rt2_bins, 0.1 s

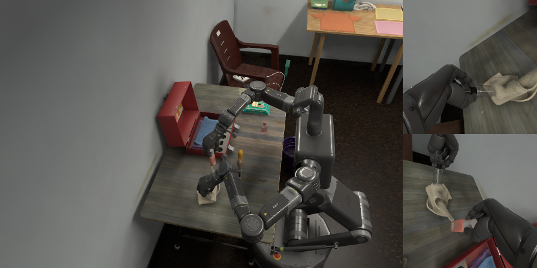R 528 -20 887, 0 -1 -100, 70 71 0, 17, tips 13 31 124, 21 62 125, 4 64 125, -12 58 122, -28 60 109. L 504 215 866, 0 0 -100, -98 -18 0, 18, tips 16 -29 124, 21 -60 126, 4 -63 126, -13 -55 121, -28 -57 109. Base. Camera 248 1167 2257, 19 -68 -71, -97 -23 -4

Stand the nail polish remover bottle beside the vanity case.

0 128 128 129 130 128 128 250 129 128 128 128 128 128 128 128 128 128 128 128 128 128 128 128 128 129 126 128 128 248 128 128 128 128 128 128 128 128 128 128 128 128 128 128 128 128 128 128
